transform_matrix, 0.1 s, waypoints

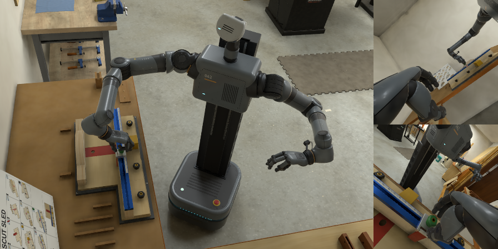R 519 -321 145, 1 4 -100, -59 81 3, 35, tips 17 21 124, 26 73 125, 6 72 124, -13 40 66. L 368 343 206, 38 -55 -74, -43 61 -67, 49, tips 17 -14 123, 27 -79 124, 6 -79 124, -13 -40 67. Base. Camera 1444 259 1454, -66 -20 -72, -37 92 8
right matrix: -0.809 -0.588 0.008 0.519 -0.587 0.808 0.039 -0.321 -0.030 0.027 -0.999 0.145; gripper: 0.035; thumb: 0.017 0.021 0.124; index: 0.026 0.073 0.125; middle: 0.006 0.072 0.124; ring: -0.013 0.040 0.066
left matrix: -0.818 -0.432 0.379 0.368 -0.575 0.606 -0.550 0.343 0.008 -0.668 -0.744 0.206; gripper: 0.049; thumb: 0.017 -0.014 0.123; index: 0.027 -0.079 0.124; middle: 0.006 -0.079 0.124; ring: -0.013 -0.040 0.067
base: 0.000 0.000 0.000

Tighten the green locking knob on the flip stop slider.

right matrix: -0.777 -0.630 -0.003 0.518 -0.630 0.776 0.026 -0.322 -0.014 0.022 -1.000 0.144; thumb: 0.017 0.021 0.123
left matrix: -0.818 -0.432 0.379 0.368 -0.575 0.606 -0.550 0.344 0.008 -0.668 -0.744 0.205; index: 0.026 -0.079 0.125
